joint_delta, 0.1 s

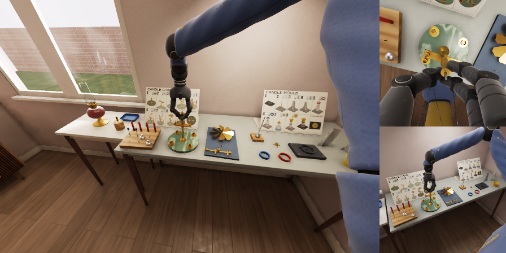R joints 134 15 -131 99 -56 38 -97, 779 -45 1008, 0 0 -100, -6 -100 0, 0, tips 0 -9 176, 15 16 178, -15 4 175. Torso joints 539. Base. Head -7 34. Camera 144 -14 1373, 82 -10 -57, -12 -99 0

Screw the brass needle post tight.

R477512537491455486727500t500512495i500490496m500497499 T501 B500500500
